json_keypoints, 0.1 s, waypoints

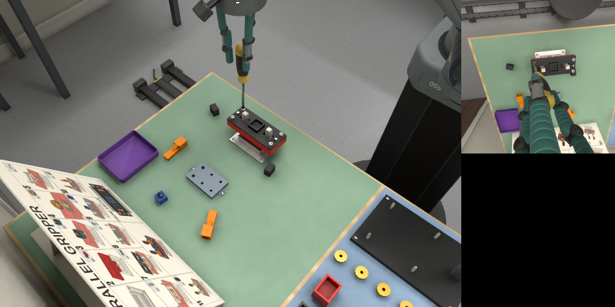R 365 -367 237, -1 0 -100, -61 79 0, 34. Base. Camera 840 80 809, -40 -41 -82, -69 72 -3
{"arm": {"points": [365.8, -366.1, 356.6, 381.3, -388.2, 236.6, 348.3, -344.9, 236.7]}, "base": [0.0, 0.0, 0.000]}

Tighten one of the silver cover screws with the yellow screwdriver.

{"arm": {"points": [365.2, -366.8, 353.0, 370.4, -387.4, 233.0, 359.8, -345.9, 233.0]}, "base": [0.0, -0.6, 0.000]}
